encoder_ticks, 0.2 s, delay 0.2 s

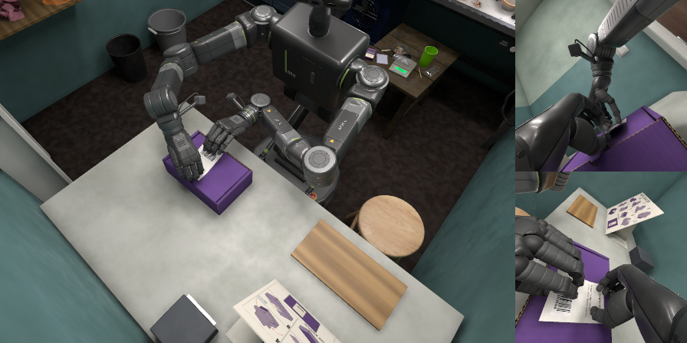R joints 93 19 -62 69 91 -78 -26, 599 -19 952, 1 1 -100, 29 96 1, 29, tips 15 24 124, 21 68 125, 4 69 125, -12 69 122, -27 72 109. L joints 91 13 -99 119 -15 -109 95, 523 -26 964, 85 2 -53, -53 -1 -85, 21, tips 15 -27 124, 21 -63 125, 4 -63 125, -12 -63 121, -28 -66 109. Torso joints 190. Base. Camera 865 450 1804, -39 -32 -86, -67 74 2
3105,2264,1342,2832,3084,1160,1750,29,15,24,124,21,68,125,4,69,125,-12,69,122,-27,72,109,3084,2193,918,3405,1876,802,3125,21,15,-27,124,21,-63,125,4,-63,125,-12,-63,121,-28,-66,109,190,0,0,2048

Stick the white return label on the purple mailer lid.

3100,2264,1337,2830,3081,1160,1748,38,15,20,125,21,73,126,4,73,127,-12,69,122,-27,71,109,3084,2192,919,3409,1878,799,3123,19,14,-28,124,21,-64,125,5,-63,125,-12,-63,121,-28,-66,109,189,0,0,2048
